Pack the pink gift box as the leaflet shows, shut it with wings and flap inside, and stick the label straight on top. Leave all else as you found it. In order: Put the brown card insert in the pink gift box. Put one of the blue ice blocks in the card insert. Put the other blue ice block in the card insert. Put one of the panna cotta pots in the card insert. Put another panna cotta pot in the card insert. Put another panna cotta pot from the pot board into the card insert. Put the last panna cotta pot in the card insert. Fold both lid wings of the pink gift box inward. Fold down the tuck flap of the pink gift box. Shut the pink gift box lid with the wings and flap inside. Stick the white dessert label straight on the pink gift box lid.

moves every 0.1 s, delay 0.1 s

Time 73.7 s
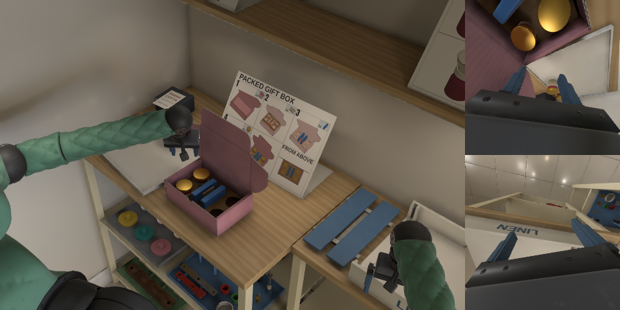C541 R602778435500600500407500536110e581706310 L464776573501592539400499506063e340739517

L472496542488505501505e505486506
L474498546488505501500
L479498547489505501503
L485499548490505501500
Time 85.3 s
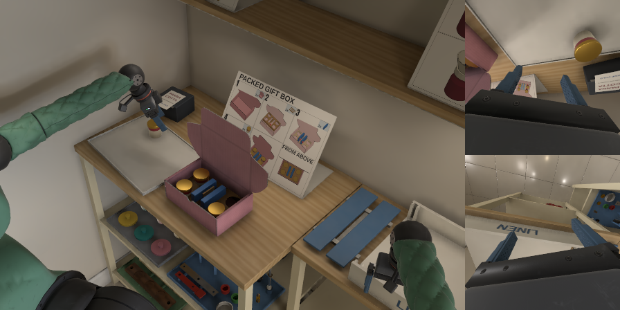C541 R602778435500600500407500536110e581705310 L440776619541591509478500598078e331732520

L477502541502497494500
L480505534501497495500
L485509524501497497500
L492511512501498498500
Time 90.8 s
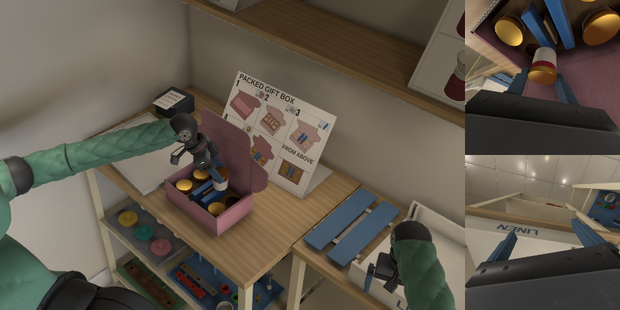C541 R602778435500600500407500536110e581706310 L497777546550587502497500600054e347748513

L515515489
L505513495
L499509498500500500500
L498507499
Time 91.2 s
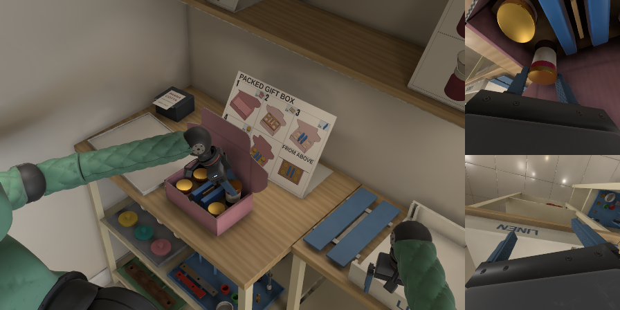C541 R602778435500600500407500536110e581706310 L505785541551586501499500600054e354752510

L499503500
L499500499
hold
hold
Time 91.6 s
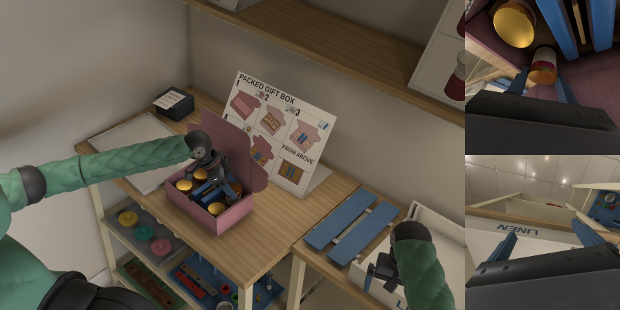C541 R602778435500600500407500536110e581706310 L505787541550586501499500600054e354753510

hold
L499500500
L499502500
L499504499
L498504499
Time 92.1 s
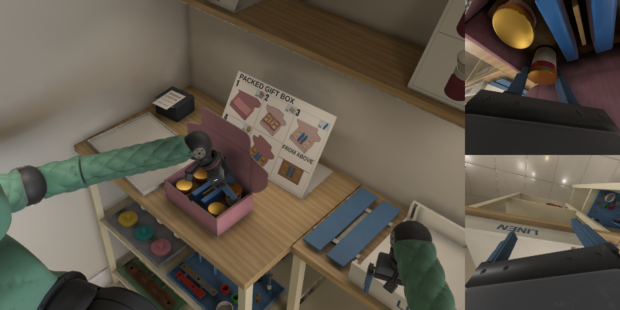C541 R602778435500600500407500536110e581706310 L505788541550586501499500600054e354753509

L498504499
L498503500
L499503500
L499504499
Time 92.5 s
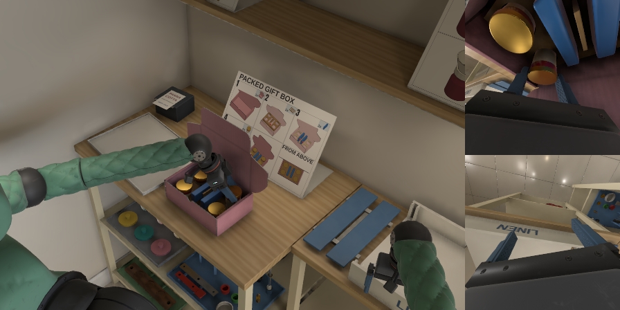C541 R602778435500600500407500536110e581706310 L505791541550586501499500600054e354754509

L498504499
L498503499
L498503500
L499504500
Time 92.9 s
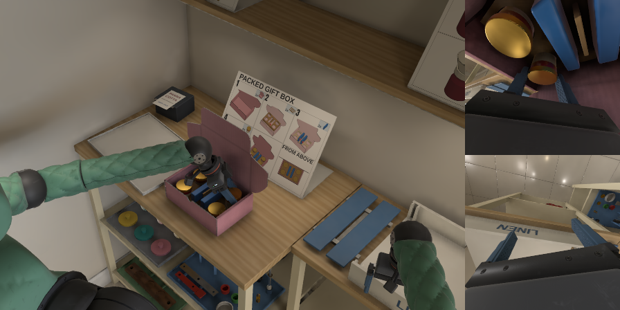C541 R602778435500600500407500536110e581706310 L505793541550586501499500600054e354755508

L499503499
L499503499
hold
hold
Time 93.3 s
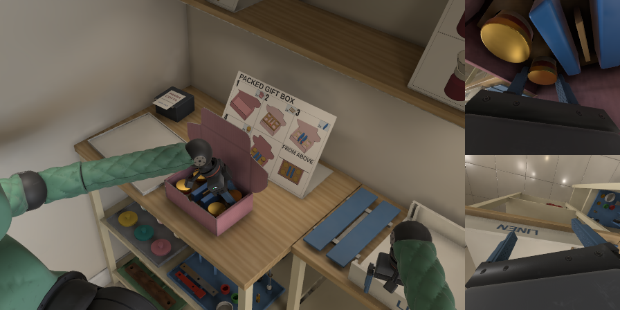C541 R602778435500600500407500536110e581706310 L505796541550586501499500600054e354756507

hold
L498498499500500500510
L498498499500500500505
hold
hold
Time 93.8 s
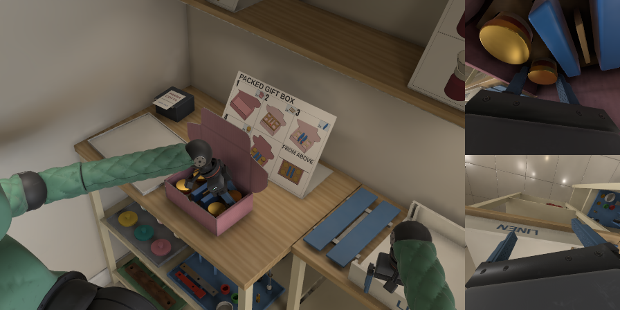C541 R602778435500600500407500536110e581706310 L505796541550587501499500600059e354756507

R495496503501498500500 L498493499
R488492513503494499500 L496484499
R479488525505491499500 L495476500
R473484534506488499500 L494473500e503488507
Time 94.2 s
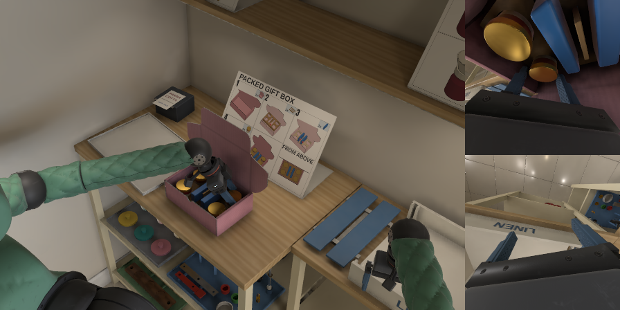C541 R601777436499600501406499533110e581709311 L504794540550587501499500600059e354755508

R470483538507486500495 L494473499e502487507
R468482540508485501500 L493473499
R468484539508486501488 L488472502499502500500
R468484540508486502500 L479469506499506500500
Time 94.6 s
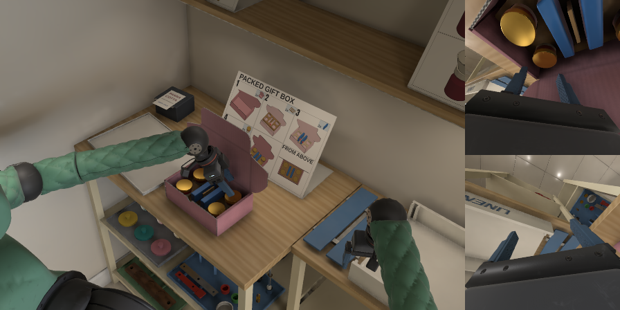C541 R588770454498599511401497512105e580724321 L502782541550586501499500600059e352750511

R467484541508485502490 L469469511500510500497
R467485541508485501500 L463472516500513499500
R467486541508486501488 L460474521499515499500
R467487541508486502500 L461477526499515499500
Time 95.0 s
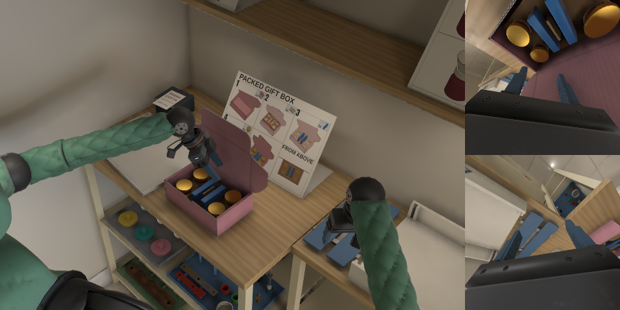C541 R574764472492597522401495489088e578736336 L491770545550586494512500599056e342745515

R467487541508486502488 L464478529499515499495
R467488540508486502500 L467478530499515499500
R466488540508485502490 L467477534500514500497
R466488540508486502500 L469480534500513500500
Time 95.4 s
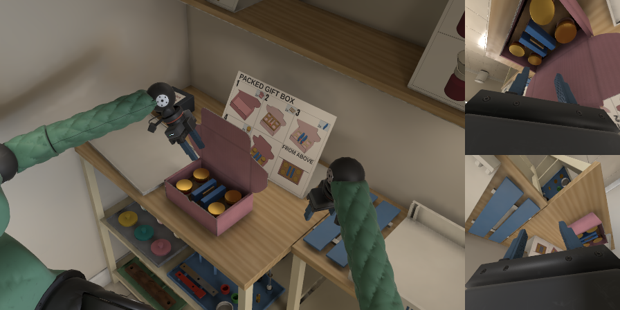C541 R562760489485594529405495470064e574745353 L477762556549585483532501595051e334738518

R465488541508485503494 L470480537500514499497e508480509
R465488541508485503500 L474483540500515499500e516477510
R466489540508485502497 L483487543500515499500
R466490539508485502500 L492492545499514499500
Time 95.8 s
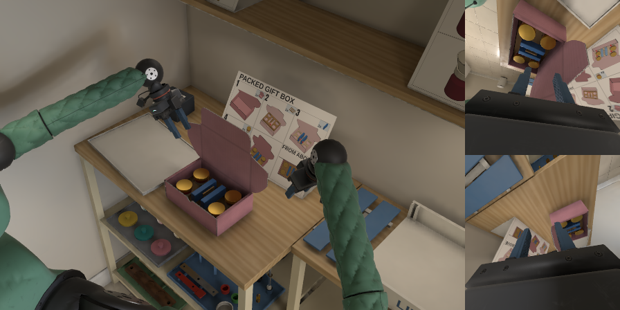C541 R546755509473590536415496447048e569751371 L463753575544585471554500584045e334730521

R470494534507487503500 L499499540500512499500
R476499526506490502500 L502504531501509500500
R484503516504493501500 L502508519501506500500
R491505507 L501510507
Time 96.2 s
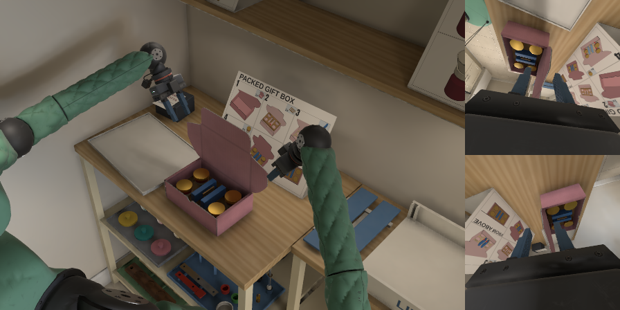C541 R534754524463585538428499431045e563755386 L462753593539584462569500573045e349721524

R495505502 L499508501
R497502499
L499500499500500500500
hold
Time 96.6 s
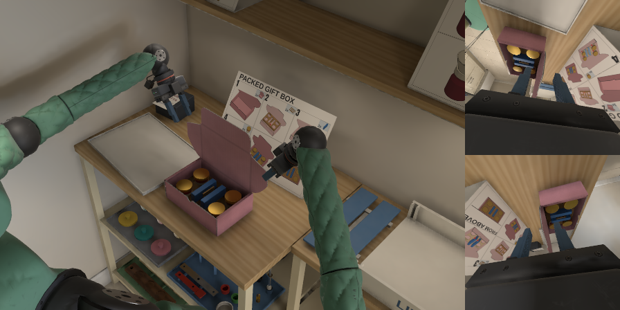C541 R531756526461584538430500429045e562756388 L462756595539584462570500571045e352721524

R500499500
hold
hold
R498496499
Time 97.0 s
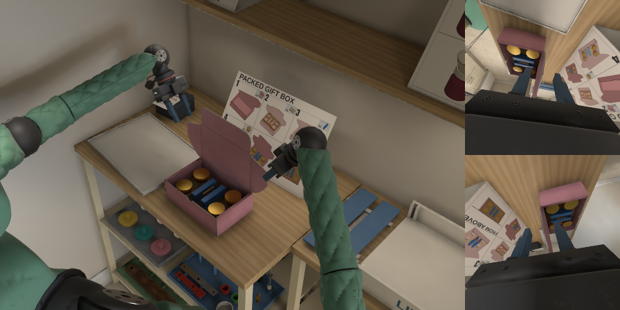C541 R532756527461584538430500429045e562757388 L462756595538584461570500571045e353721524

hold
hold
hold
R495506502500500500491 L503507497500500500491
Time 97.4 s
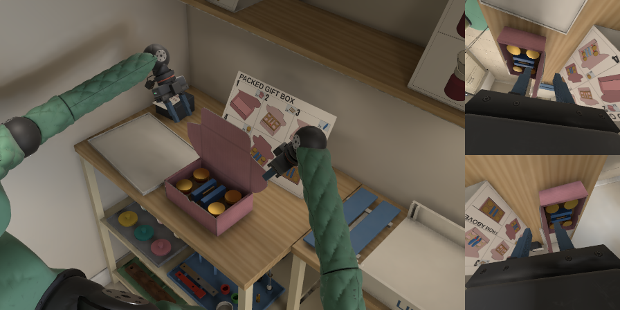C541 R531756526461584538430500429045e562756388 L462756595539584462570500571045e353721524

R492515505501500500483 L507515494500500500482
R490518507 L508518492
R490516507500500500489 L507516493500500500493
R491514506 L505513493e517501497
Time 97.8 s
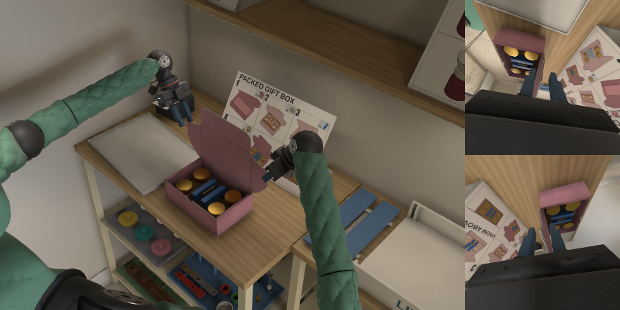C541 R529761529461584539430501429028e560759388 L465762593538584461570501571027e355724523

R493512505500501500500 L504510493501500499500
R495506502 L501504495
R497500500
L499498499
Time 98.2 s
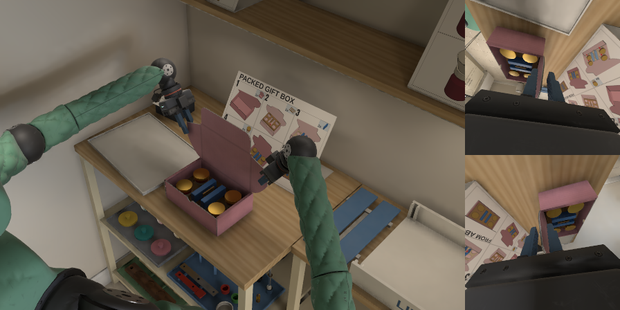C541 R527767531461584539429500429020e558761389 L468767591539584462571500571020e355726522

R499498500500500500480 L499499499500500500480
hold
hold
hold
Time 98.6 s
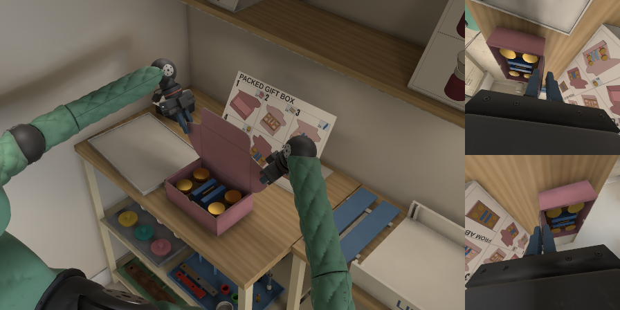C541 R527767531461584539429500429003e558761390 L468767591539584462571500571004e355726522

hold
hold
R496498497500504500500 L497498498500495500500
R494498496500509500500 L496498496500490500500
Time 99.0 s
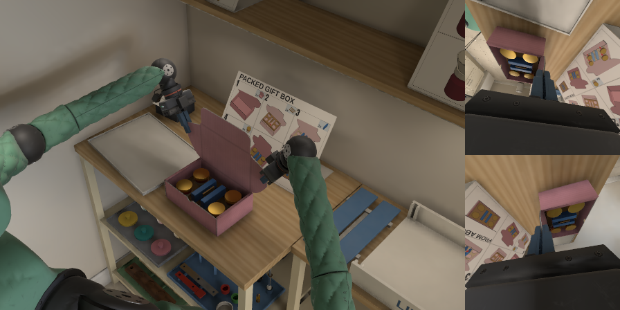C541 R527767531462584539428500430003e558761390 L468767591539584462570500571002e355726522

R492498495500512500500 L494498494500487499500
R491498495500514500500 L494498493500485499500
R491498495500515501500 L494498493499484499500
R492498496500516501500e491511502 L495498493499484500500
